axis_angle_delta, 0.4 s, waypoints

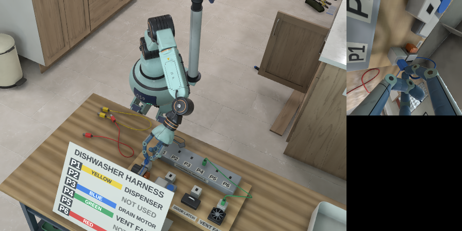R 538 308 92, 63 -23 -74, 74 -9 66, 15, tips 0 28 102, 8 6 143, -6 6 142. Base. Camera 1374 736 1333, -64 -26 -72, -46 88 9

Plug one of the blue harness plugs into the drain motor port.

position: 0.2 0.0 -0.9; rotation: -0.45 0.82 0.34 0.5; gripper: 2.0; thumb: 0.0 0.0 0.0; index: -1.9 -0.8 -1.4; middle: 2.0 -0.9 -1.4
base: 0.0 0.1 0.0
